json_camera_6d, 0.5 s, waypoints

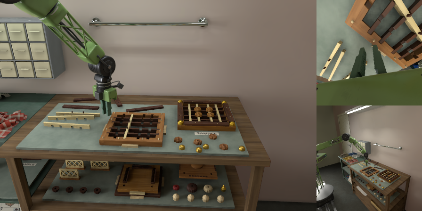R -238 44 1240, 1 90 43, 77 27 -58, 19. Base. Camera 625, -1 -91 -42
{"arm": {"position": [-0.238, 0.044, 1.240], "rotation": [0.635, -0.337, 0.695, 0.772, 0.266, -0.577], "gripper": 0.019}, "base": [0.000, 0.000, 0.000]}

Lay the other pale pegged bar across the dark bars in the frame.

{"arm": {"position": [-0.340, 0.023, 1.288], "rotation": [0.961, -0.125, 0.246, 0.275, 0.407, -0.871], "gripper": 0.019}, "base": [0.000, 0.000, 0.000]}
